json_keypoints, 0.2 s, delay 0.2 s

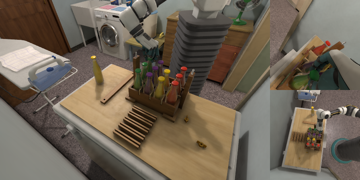R 436 -448 1050, 6 3 -100, 44 90 5, 18, tips 14 28 124, 24 61 126, 6 62 125, -10 43 56, -22 42 51. Base. Camera 1053 -531 1425, -71 -1 -70, 2 100 -3
{"arm": {"points": [429.3, -451.7, 1169.5, 427.7, -464.7, 1048.7, 444.2, -430.8, 1050.8], "thumb": [13.9, 28.4, 124.1], "index": [24.1, 60.7, 126.0], "middle": [6.0, 61.7, 125.4], "ring": [-10.0, 42.9, 55.9], "little": [-21.9, 42.0, 50.8]}, "base": [0.0, 0.0, 0.000]}

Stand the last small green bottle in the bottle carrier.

{"arm": {"points": [428.7, -452.5, 1170.2, 424.3, -471.4, 1049.1, 446.4, -425.8, 1051.8], "thumb": [14.2, 19.5, 124.3], "index": [23.7, 71.3, 125.7], "middle": [6.2, 71.6, 125.3], "ring": [-10.1, 42.0, 57.9], "little": [-21.7, 41.0, 52.8]}, "base": [0.0, -0.1, 0.000]}
